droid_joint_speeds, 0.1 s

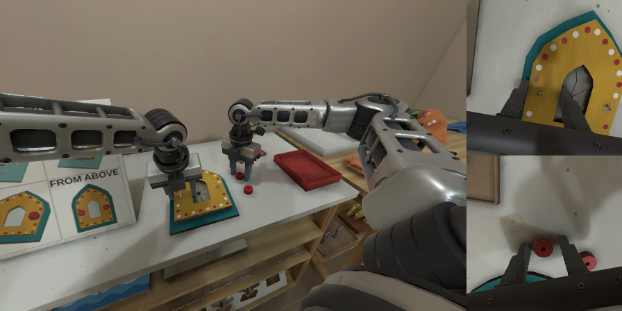R joints 105 64 -105 104 -84 88 -68, 429 -317 15, 0 0 -100, -96 -30 0, 44. L joints 115 -9 -112 79 -74 65 -115, 443 -125 34, 24 -8 -97, -31 -95 0, 46. Torso joints 227. Base. Head -37 32. Camera 112 -53 343, 68 -51 -53, -60 -80 0

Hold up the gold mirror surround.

[0.00, 0.00, 0.00, 0.00, 0.00, 0.00, 0.00, 0.60, 0.00, 0.00, 0.00, 0.00, 0.00, 0.00, 0.00, 0.68, 0.000, 0.000, 0.000, 0.00, 0.00, 0.00]
